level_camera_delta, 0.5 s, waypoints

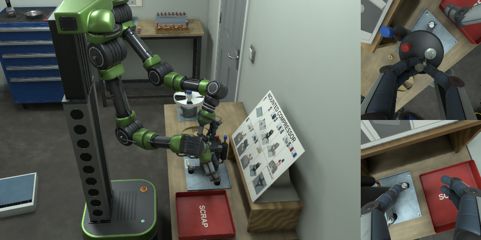R 165 1036 1051, 50 87 -6, -12 0 -99, 82, tips 0 -50 146, 12 48 147, -12 49 147. L 135 980 1221, 9 100 1, -77 8 -63, 6, tips 0 12 143, 12 -11 146, -12 -11 145. Base. Camera 2017, 0 59 81, 100 -1 0

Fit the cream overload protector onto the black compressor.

R500500500500500500501t500500500i500500500m500500500 L500502501500500500510t500505500i500494500m500495500 B500500500
